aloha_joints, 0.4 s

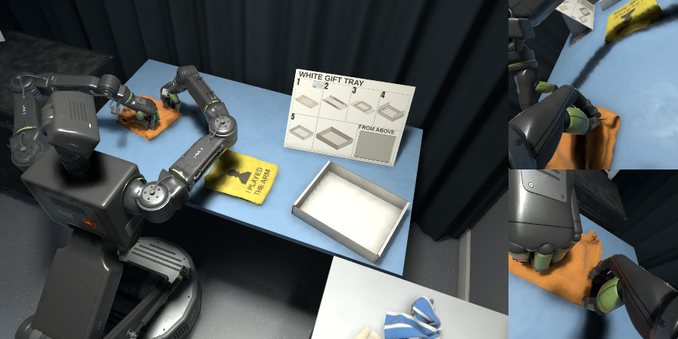R joints 95 17 -87 71 107 -61 -22, 549 34 848, -1 -1 -100, 28 96 -1, 36, tips 15 21 124, 21 72 125, 4 72 125, -13 73 122, -27 75 110. L joints 100 45 -90 119 -91 57 -162, 418 60 848, 0 0 -100, -52 85 1, 0, tips 14 -39 125, 21 -50 126, 4 -50 125, -13 -47 122, -27 -49 110. Torso joints 228. Base. Camera -430 -689 1892, 59 22 -78, 36 -93 1
[1.748, 0.788, -1.575, 2.071, -1.591, 1.002, -2.827, 0.00, 0.014, -0.039, 0.125, 0.021, -0.050, 0.126, 0.004, -0.050, 0.125, -0.013, -0.047, 0.122, -0.027, -0.049, 0.110, 1.664, 0.300, -1.526, 1.241, 1.866, -1.072, -0.389, 0.38, 0.015, 0.021, 0.124, 0.021, 0.072, 0.125, 0.004, 0.072, 0.125, -0.013, 0.073, 0.122, -0.027, 0.075, 0.110, 0.228, 0.000, 0.000, 0.000]

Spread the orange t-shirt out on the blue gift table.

[1.748, 0.788, -1.575, 2.071, -1.591, 1.002, -2.827, 0.00, 0.020, -0.077, 0.104, 0.019, -0.028, 0.115, 0.005, -0.041, 0.120, -0.013, -0.048, 0.122, -0.027, -0.050, 0.109, 1.647, 0.305, -1.517, 1.245, 1.871, -1.068, -0.423, 0.24, 0.016, 0.030, 0.123, 0.021, 0.069, 0.125, 0.004, 0.071, 0.125, -0.013, 0.070, 0.122, -0.027, 0.072, 0.110, 0.228, 0.000, 0.000, 0.000]
